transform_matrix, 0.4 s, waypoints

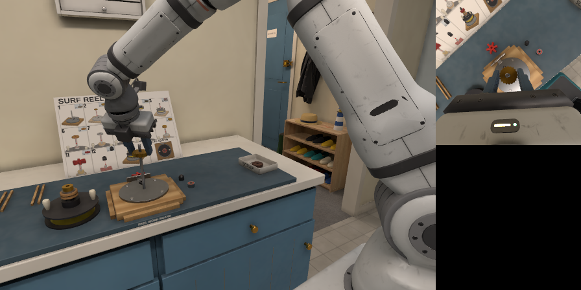R 607 243 161, 42 -29 -86, -65 -75 -6, 40. Camera -42 404 381, 80 -50 -31, -53 -85 -1
matrix: 0.633 -0.654 0.415 0.607 -0.589 -0.754 -0.290 0.243 0.503 -0.061 -0.862 0.161; gripper: 0.040

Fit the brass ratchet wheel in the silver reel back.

matrix: 0.652 -0.655 0.382 0.607 -0.566 -0.756 -0.330 0.244 0.505 -0.001 -0.863 0.118; gripper: 0.001
